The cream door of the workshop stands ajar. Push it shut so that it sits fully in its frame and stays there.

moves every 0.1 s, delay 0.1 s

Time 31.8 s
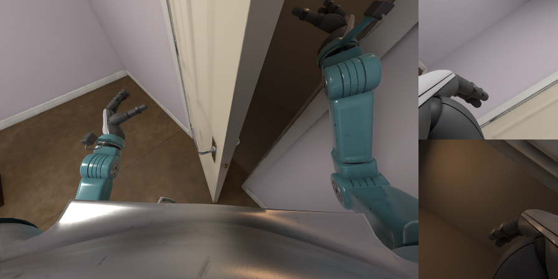C558 R563532366449483585585506552096t515488623i521606624m504606625e592592271 L436581339563482575575491435096t515512623i521394624m504394625e420607218

hold
R496504498500500499500 L501501500499501502500
R490510495499499497500 L503502501498502506500
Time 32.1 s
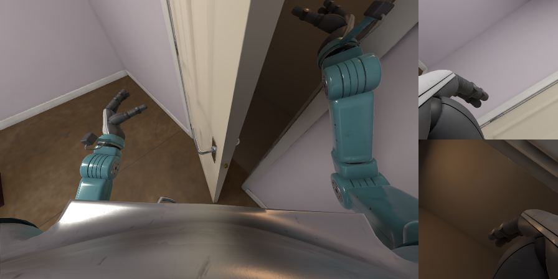C558 R562533366449483585585506552096t515488623i521606624m504606625e592593271 L436581339564484575575492434096t515512623i521394624m504394625e419607218

R484517492499498494500 L506504501497503509500
R480524490498498492500 L508505502497505512500
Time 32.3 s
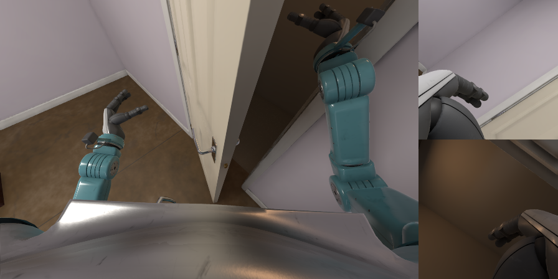C558 R559536364448486584585503553096t515488623i521606624m504606625e592594269 L438582340566489574574495433096t515512623i521394624m504394625e417606219

R478529486498498491500e500511482 L509506502496506514500
R478532483498498489500e503510478 L510507502495506516500
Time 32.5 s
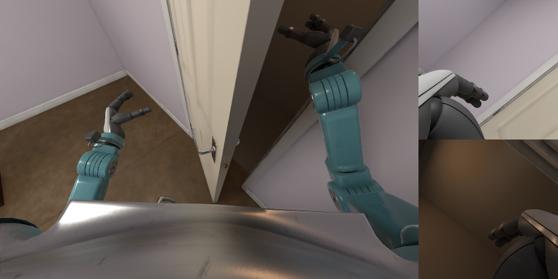C558 R554542361446491584584498554096t515488623i521606624m504606625e591597265 L440584340570498571571501430096t515512623i521394624m504394625e411604220

R480535480497497488500 L511507501495507517500
R483536479497496488500 L512507501496507517500
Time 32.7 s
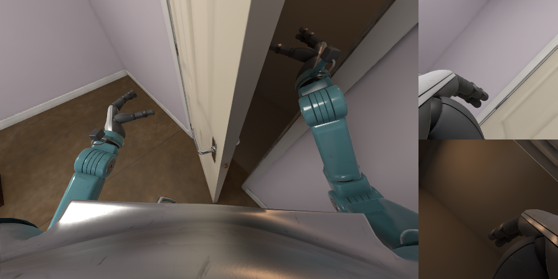C558 R550550357444497583583492556096t515488623i521606624m504606625e592599260 L442586340573510568567507426096t515512623i521394624m504394625e405602223

R486537478497496488500 L512508501496507517500
R490537478497496487500e514501469 L513508501496507517500
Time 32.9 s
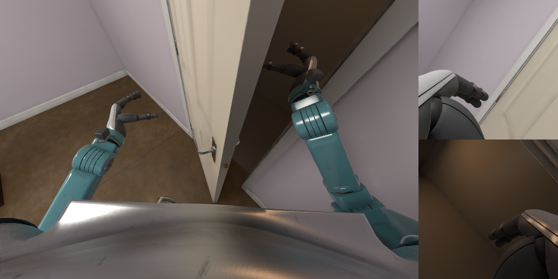C558 R546558352442504581580486558096t515488623i521606624m504606625e593601253 L445588340574520564563513423096t515512623i521394624m504394625e399600226

R494538478496496487500e519497469 L513508501496508517500
R498538477496496487500e519494468 L514508500497508516500
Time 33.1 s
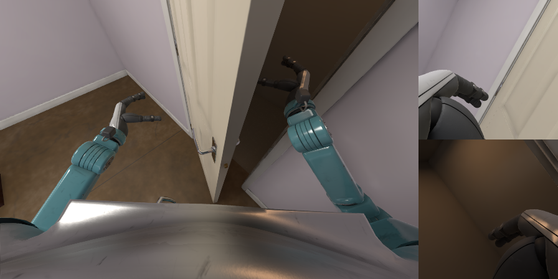C558 R545566347440512579577480561096t515488623i521606624m504606625e597600247 L448590340574532559556518419096t515512623i521394624m504394625e394597229

R501538476496495486500e519492466 L514508499498509516500
R503537476497495486500e520489467 L515508499498509516500
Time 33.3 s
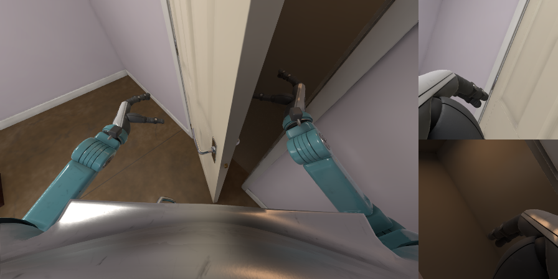C558 R545575342439521577572474564096t515488623i521606624m504606625e601599239 L451592340574541554549523416096t515512623i521394624m504394625e390594233

R506536475497496487500e520487468 L515509498499509516500
R508536475496496487500 L516509497500510516500
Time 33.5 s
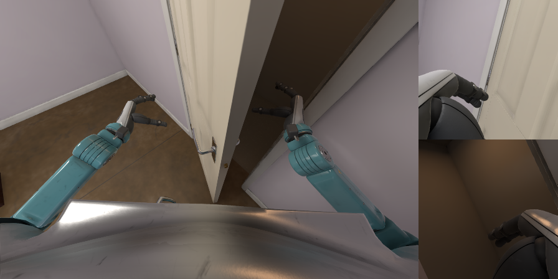C558 R546583337439528574567469567096t515488623i521606624m504606625e605596232 L454594339571550549540527413096t515512623i521394624m504394625e386592238

R511534474496496486500 L517509496501511515500
R513532473496496486500 L518509496501512514500
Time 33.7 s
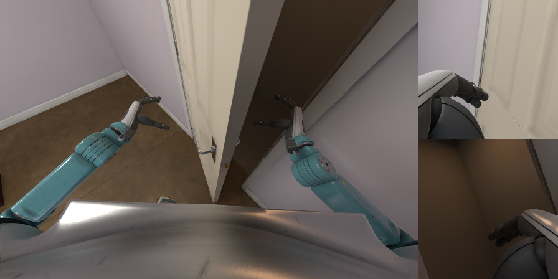C558 R548590331441536572562464570096t515488623i521606624m504606625e609592226 L457596338569558543530532410096t515512623i521394624m504394625e384589242

R517530472496496487500 L519510494503513513500
R521528472496497488500e518472471 L520511493504513513500
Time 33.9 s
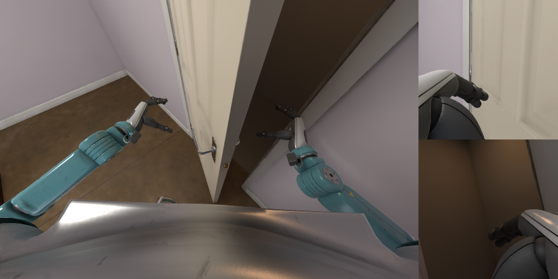C558 R552597325442544569556460573096t515488623i521606624m504606625e613587219 L461599337567564538518536409096t515512623i521394624m504394625e382587245

R524525471496498489500e517469472 L521512491505514511500
R526522470496498490500 L522512489506515509500
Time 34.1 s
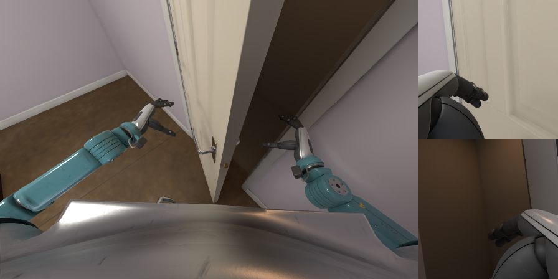C558 R557603319445551566551458575096t515488623i521606624m504606625e616581213 L466602335565568534505541409096t515512623i521394624m504394625e382586248

R526517471496498490500 L522514488507515507500
R525513473497499491500 L522516487508515506500
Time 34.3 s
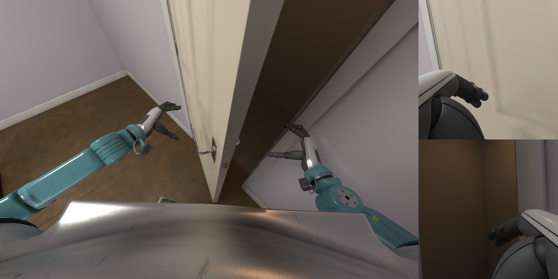C558 R563607312448557564547456577096t515488623i521606624m504606625e619574207 L471605332564570531493545411096t515512623i521394624m504394625e382586250

R521510477498500493500e502477477 L522517486508515505500
R517507481498500495500 L520519485508514503500
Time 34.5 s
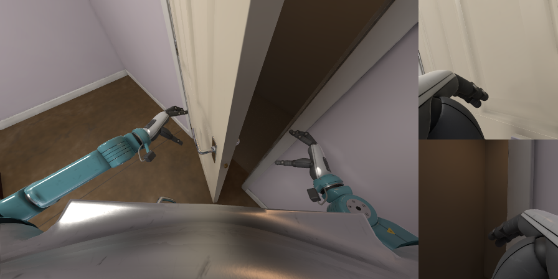C558 R567609307451560563544455578096t515488623i521606624m504606625e619569202 L475609329565571528482550415096t515512623i521394624m504394625e382586251

R510504488 L516518487507512502500
R504502495 L512517489505510501500
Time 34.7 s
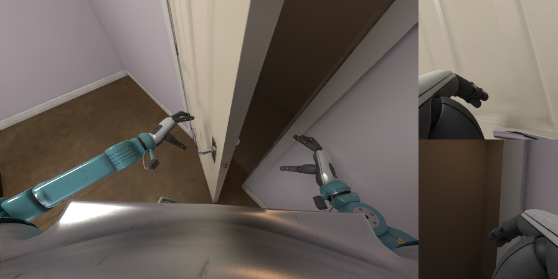C558 R570610304452562562543455578096t515488623i521606624m504606625e619566199 L479613326566571526473554420096t515512623i521394624m504394625e383587251

L507511492502506501500
L503505496
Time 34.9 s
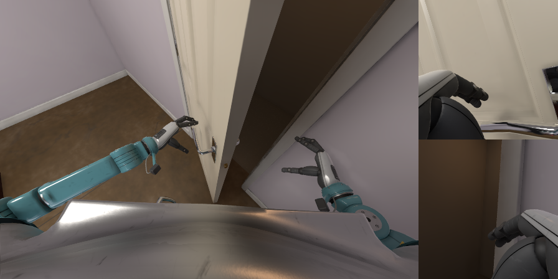C558 R570610304452562562543455578096t515488623i521606624m504606625e619566198 L481615324567570524469556423096t515512623i521394624m504394625e383587252

hold
L500500500500500500500
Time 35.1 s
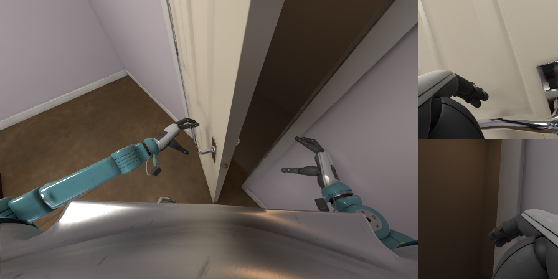C558 R570610304452562562543455578096t515488623i521606624m504606625e618566199 L481615324567571524469556423096t515512623i521394624m504394625e383587252

hold
L503507502500501500500
L507517504
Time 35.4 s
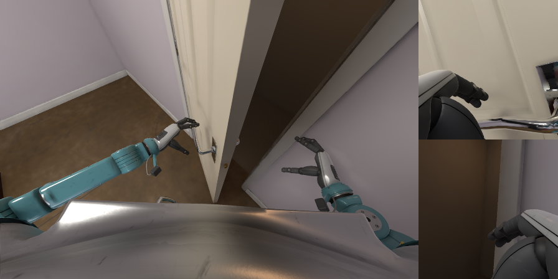C558 R570610304452562562543455578096t515488623i521606624m504606625e619566199 L481616324567571524468556423096t515512623i521394624m504394625e384588252

L512525505499501499500
L514528506
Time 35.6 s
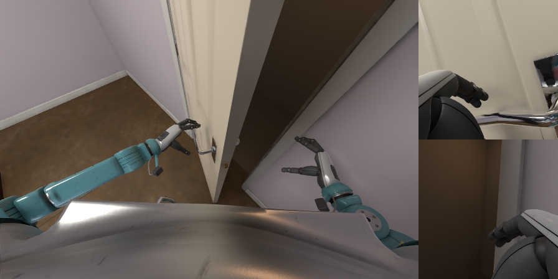C558 R570610304452562562543455578096t515488623i521606624m504606625e619566199 L483620325567571523468556423096t515512623i521394624m504394625e387591253

L516529505499501499500
L517528503499501499500
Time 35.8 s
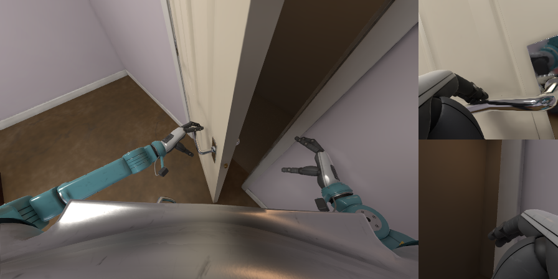C558 R570610304452562562543455578096t515488623i521606624m504606625e619566199 L486626327568570522468555423096t515512623i521394624m504394625e391594254

L521528500498502499500
L528529498496503499500
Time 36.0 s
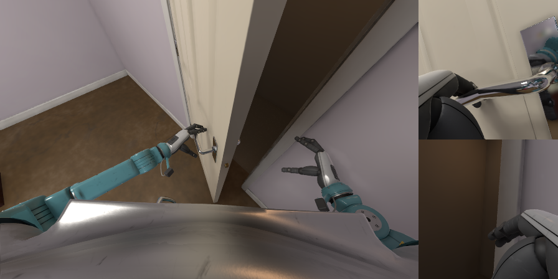C558 R570610304452562562543455578096t515488623i521606624m504606625e619566199 L490631327569569522468556424096t515512623i521391623m504394625e396597255

L535525498496503499500i501506502
R501500500 L540521499496503499500i501508503
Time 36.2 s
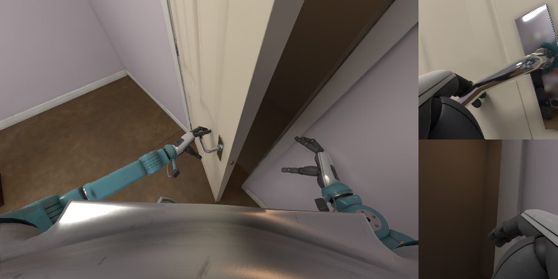C558 R570610304452562562543455578096t515488623i521606624m504606625e619566199 L496636327571568519468555423096t515512623i520388621m504394625e401600257

L546517502496503499500i502510504
L551512507496503499500i502510504
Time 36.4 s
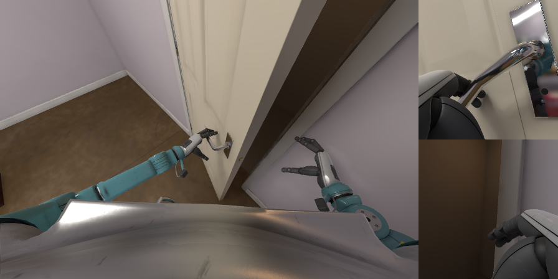C558 R570610304452562562543455578096t515488623i521606624m504606625e619566199 L504638328572567516467554422096t515512623i519389622m504394625e409603260

L554509511497503499500i503512505
L554506514497503499500i503513505
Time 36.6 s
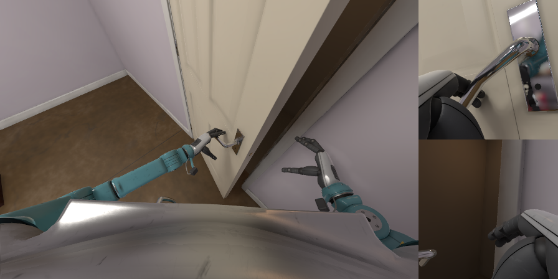C558 R570610304452562562543455578096t515488623i521606624m504606625e619566198 L515639331573566514467552421096t515512623i519388622m504394625e418604266

L552505516498503499500i504514505
L551504518498502499500i504513504
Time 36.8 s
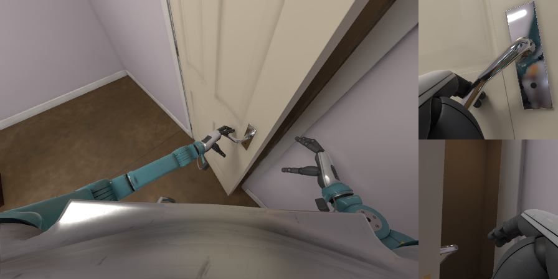C558 R570610304452562562543455578096t515488623i521606624m504606625e619566198 L525640335575566511467551421096t515512623i519392623m504394625e427604272

L548503518498502499500i505511504
R501500500 L544503517
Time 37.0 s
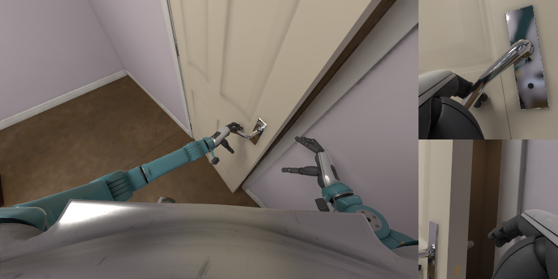C558 R570610304452562562543455578096t515488623i521606624m504606625e619566198 L535640340576565509467550420096t515512623i521398625m504394625e437602277

L538503516500501500500
L533503512500501500500i502505501
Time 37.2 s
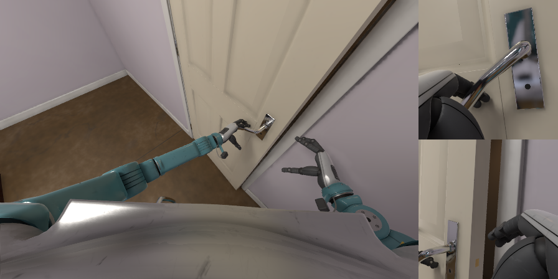C558 R570610304452562562543455578096t515488623i521606624m504606625e619566198 L543640345576564508467549420096t515512623i522397625m504394625e446598282

L526502508500501501500
L520502505500501501500i501503501m500498500
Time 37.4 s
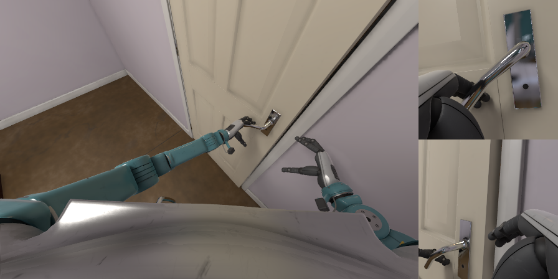C558 R570610304452562562543455578096t515488623i521606624m504606625e619566198 L549640348577564507467549419096t515512623i522398625m504395625e453595285

L513502502
Li500503501
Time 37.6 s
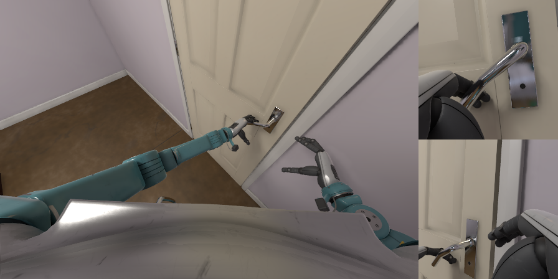C558 R570610304452562562543455578096t515488623i521606624m504606625e619566198 L552640350577564506466548419096t515512623i523396625m504394625e457593286

Li500504501
Lm501498500
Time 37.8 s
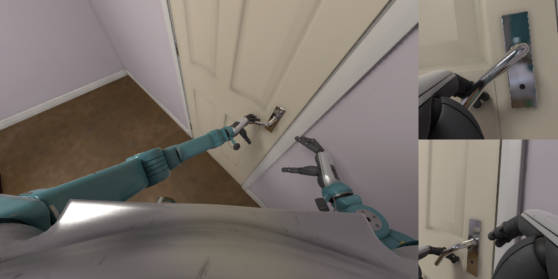C558 R570610304452562562543455578096t515488623i521606624m504606625e619566198 L552640350577564506466548419096t515512623i522396625m504394625e457593286

hold
L505502497
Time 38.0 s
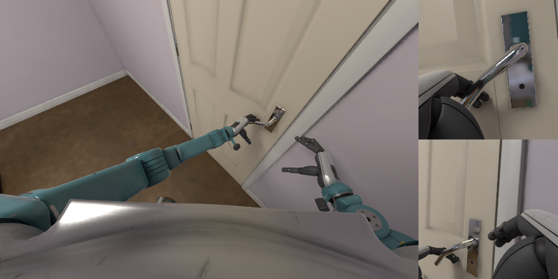C558 R570610304452562562543455578096t515488623i521606624m504606625e619566198 L552640350577564506466548419096t515512623i522396624m504394626e457593286

L506502499i500505501
L508502500i500507501
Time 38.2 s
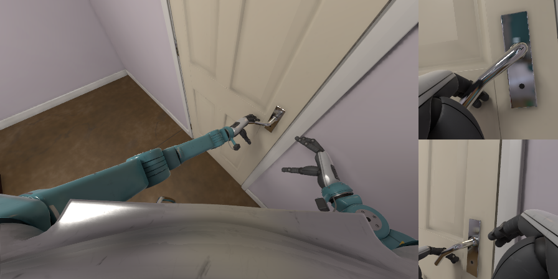C558 R570610304452562562543455578096t515488623i521606624m504606625e619566198 L552640350577564506467548419096t515512623i522396624m504394626e459592286

L508502500i500508502
L508502500i500509503m501497499
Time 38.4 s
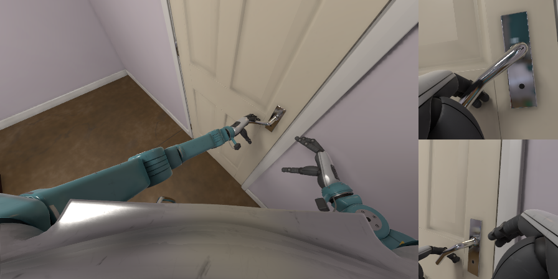C558 R570610304452562562543455578096t515488623i521606624m504606625e619566199 L553640351577564507467548419096t515512623i521399625m504396626e460591287

L500501499500500500500i500509503
Li500509502m501493499
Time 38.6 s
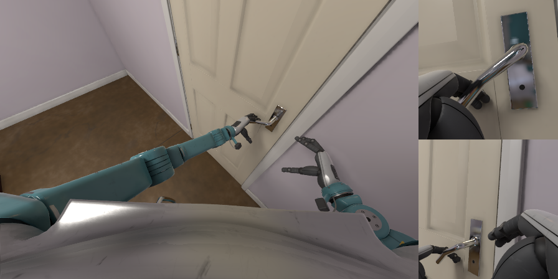C558 R570610304452562562543455578096t515488623i521606624m504606625e619566199 L554639352577564507467549419096t515512623i521401626m504398626e461591287

Li500507501m500492499
Lm500490499
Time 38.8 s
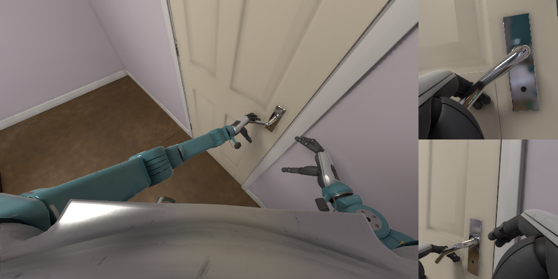C558 R570610304452562562543455578096t515488623i521606624m504606625e619566199 L553639352577564507467548419096t515512623i521403626m505398626e459591287

Li499506502
Lm500490498
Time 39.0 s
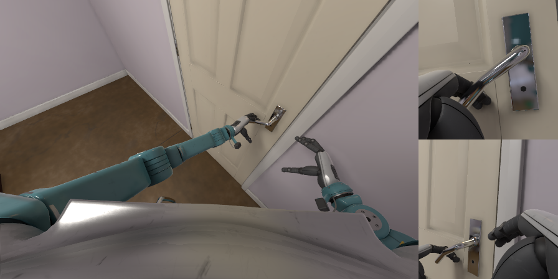C558 R570610304452562562543455578096t515488623i521606624m504606625e619566199 L553639352577564507467548419096t515512623i521403626m505397626e459591287

L501501499i499508502m500489498
L501498500i499506501m500487498
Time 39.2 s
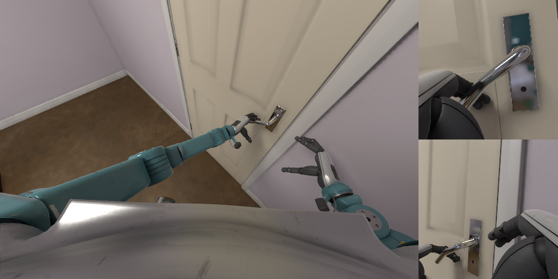C558 R570610304452562562543455578096t515488623i521606624m504606625e619566199 L553639352577564506467548419096t515512623i521402626m505399626e459591287

L501493502i500504500m499486497
L499487504i500502500m499484497
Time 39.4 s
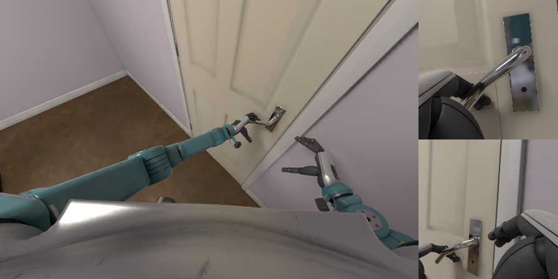C558 R570610304452562562543455578096t515488623i521606624m504606625e619566199 L553638352576564506466548419096t515512623i520403627m504399626e458591288

L498483504m500484497
L498481504i500504501m500484497
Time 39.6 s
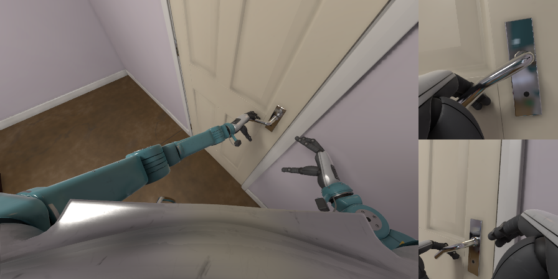C558 R570610304452562562543455578096t515488623i521606624m504606625e619566199 L552635353576564507467548419096t515512623i521403626m504398626e455591289

L500481503m501483496
L501481502m501482496
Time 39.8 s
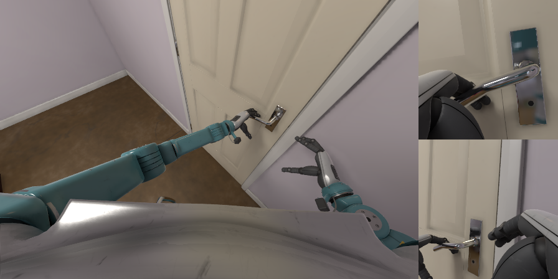C558 R570610304452562562543455578096t515488623i521606624m504606625e619566199 L551631354576564507467548419096t515512623i521403626m503398626e452591290

L500479500i500504501
L497477497i500504501m502481496
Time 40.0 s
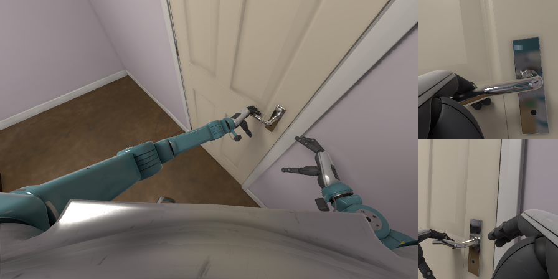C558 R570610304452562562543455578096t515488623i521606624m504606625e619566199 L551627354576564507467548419096t515512623i521404626m503397626e449590291

L492477493m502481496
L486477487i500493499
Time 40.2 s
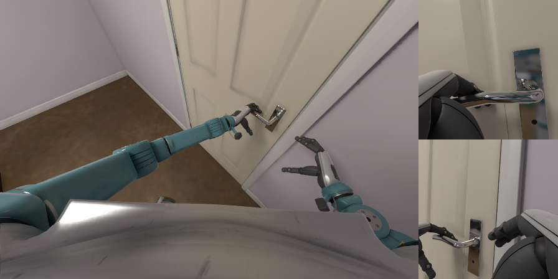C558 R570610304452562562543455578096t515488623i521606624m504606625e619566199 L550623353576564507467548419096t515512623i521407627m504389625e445591291

L478481480i500488497m501493497
L470487472i500489497m499509502
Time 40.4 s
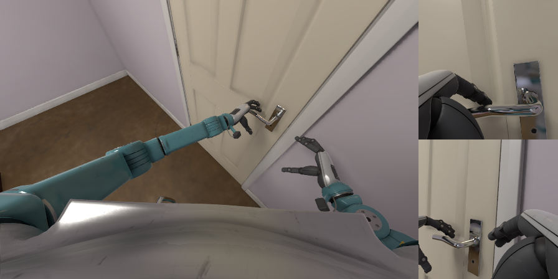C558 R570610304452562562543455578096t515488623i521606624m504606625e618566199 L547618349576564507467548419096t515512623i521402627m505378622e438593290

L467492469m499514503
L467495468m499513503
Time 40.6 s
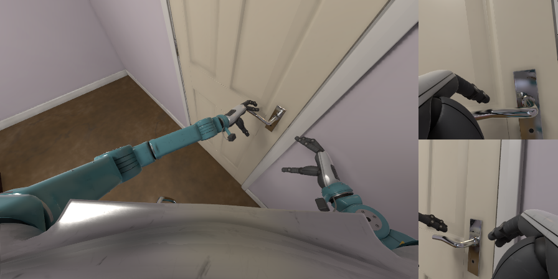C558 R570610304452562562543455578096t515488623i521606624m504606625e619566199 L540616343576564507467549419096t515512623i521398625m505384623e429596285

L471497471
L476499477
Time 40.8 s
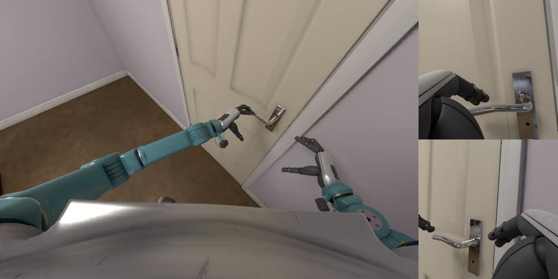C558 R570610304452562562543455578096t515488623i521606624m504606625e619566199 L533615337576564507467549419096t515512623i521397625m504392625e422598280

L484500485
hold
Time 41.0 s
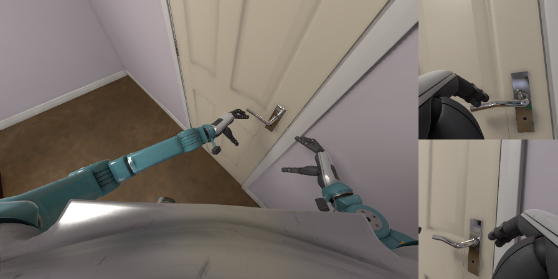C558 R570610304452562562543455578096t515488623i521606624m504606625e619566199 L528615332576564507467549419096t515512623i521397625m504393625e418598277

L499500499
hold
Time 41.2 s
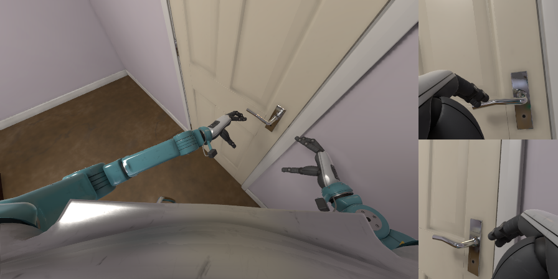C558 R570610304452562562543455578096t515488623i521606624m504606625e619566199 L528615331577564507467549419096t515512623i521397625m504393625e417598277

hold
hold
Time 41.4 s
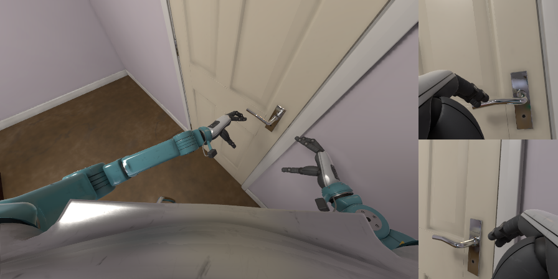C558 R570610304452562562543455578096t515488623i521606624m504606625e618566199 L528615331577564507467549419096t515512623i521397625m504393625e417598277

hold
hold
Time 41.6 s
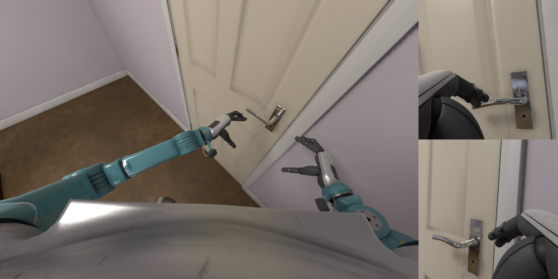C558 R570610304452562562543455578096t515488623i521606624m504606625e619566199 L528615331577564507467549419096t515512623i521397625m504393625e417598277

hold
hold
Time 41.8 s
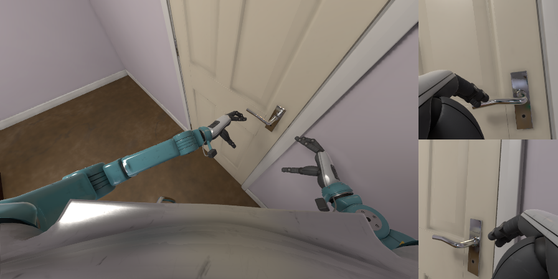C558 R570610304452562562543455578096t515488623i521606624m504606625e618566199 L528615331577564507467549419096t515512623i521397625m504393625e417598277

hold
hold
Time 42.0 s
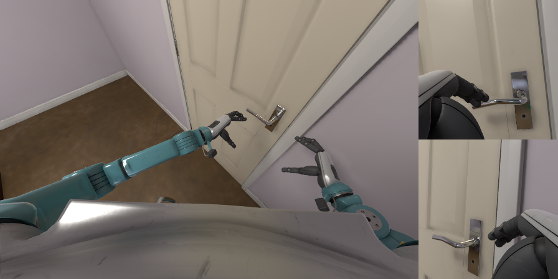C558 R570610304452562562543455578096t515488623i521606624m504606625e619566199 L528615331577564507467549419096t515512623i521397625m504393625e417598277

hold
hold
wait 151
done
